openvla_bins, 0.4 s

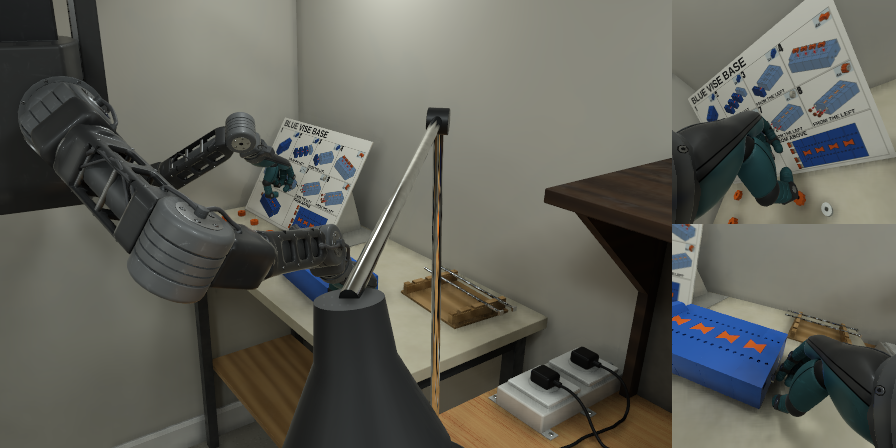R 19 159 1213, -18 76 63, 87 -17 46, 20, tips 15 29 124, 23 64 125, 6 64 125, -10 40 66. L -144 -73 1580, 5 91 41, -55 37 -75, 14, tips 18 -27 106, 17 -68 107, 6 -43 75, -10 -40 66. Base. Camera 595, 0 -94 -34

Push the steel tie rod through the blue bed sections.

126 129 131 128 128 128 54 128 128 128 128 128 128 128 128 128 128 128 128 128 128 128 128 128 128 37 128 128 128 128 128 128 128 128 128 128 128 128 128 128 128
